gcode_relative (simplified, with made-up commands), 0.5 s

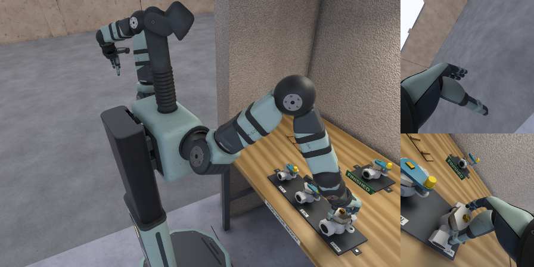R 386 -477 90, -1 -1 -100, 97 -24 0, 76, tips 13 -5 105, 19 84 106, 5 84 105, -8 34 55. L 74 629 319, 0 3 -100, -31 -95 -2, 81, tips 13 10 103, 18 -89 104, 3 -89 105, -11 -90 102. Base. Camera -239 -703 810, 41 70 -58, 84 -54 -7

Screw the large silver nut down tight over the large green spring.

T1 G91 G1 X1.8 Y0.2 Z-0.4 A-0.1 B-0.1 C59.7 S76.3
T2 G91 G1 X0.5 Y-0.6 Z0.3
